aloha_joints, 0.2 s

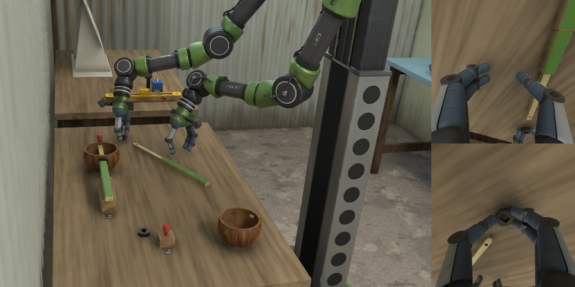R joints 9 29 48 41 -73 91, 639 -240 23, -1 0 -100, -36 -93 0, 23, tips 0 -19 144, 12 21 146, -12 21 146. L joints -48 13 73 -40 -77 -97, 452 -95 28, 1 -2 -100, 89 47 0, 44, tips 0 31 145, 12 -30 147, -12 -30 147. Torso joints 729. Base. Camera 823 1513 798, -27 -87 -41, -96 27 7
[-0.846, 0.226, 1.274, -0.693, -1.346, -1.697, 0.35, 0.000, 0.031, 0.145, 0.012, -0.030, 0.147, -0.012, -0.030, 0.147, 0.158, 0.506, 0.838, 0.722, -1.267, 1.587, 0.18, 0.000, -0.019, 0.144, 0.012, 0.021, 0.146, -0.012, 0.021, 0.146, 0.729, 0.000, 0.000, 0.000]

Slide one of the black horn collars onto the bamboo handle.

[-0.794, 0.162, 1.457, -0.680, -1.383, -1.779, 0.35, 0.000, 0.031, 0.146, 0.012, -0.030, 0.147, -0.012, -0.030, 0.147, 0.161, 0.504, 0.920, 0.705, -1.364, 1.646, 0.06, 0.000, -0.002, 0.137, 0.012, 0.004, 0.140, -0.012, 0.004, 0.140, 0.729, 0.000, 0.000, 0.000]
